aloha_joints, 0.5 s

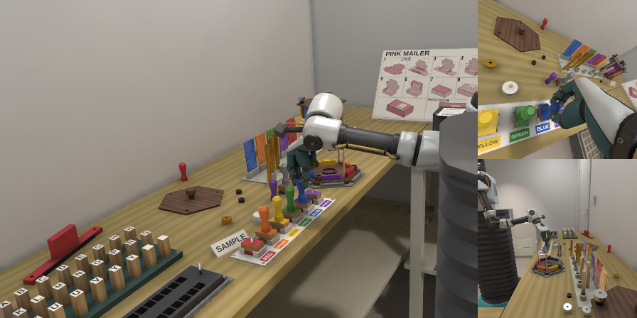R joints 9 11 92 -16 -75 49, 470 -370 85, 1 1 -100, 67 -74 0, 13, tips 13 31 124, 25 59 126, 5 60 125, -10 41 57, -22 41 52. Torso joints 451. Base. Camera 146 743 546, 38 -87 -32, -92 -37 -10
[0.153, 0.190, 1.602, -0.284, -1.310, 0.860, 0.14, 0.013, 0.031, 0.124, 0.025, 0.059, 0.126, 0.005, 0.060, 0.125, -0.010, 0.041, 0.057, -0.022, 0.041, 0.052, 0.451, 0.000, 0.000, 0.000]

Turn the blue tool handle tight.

[0.386, 0.072, 1.254, -0.579, -1.652, 1.572, 0.00, 0.020, 0.058, 0.114, 0.021, 0.044, 0.120, 0.005, 0.049, 0.120, -0.010, 0.042, 0.056, -0.022, 0.042, 0.051, 0.451, 0.000, 0.000, 0.000]
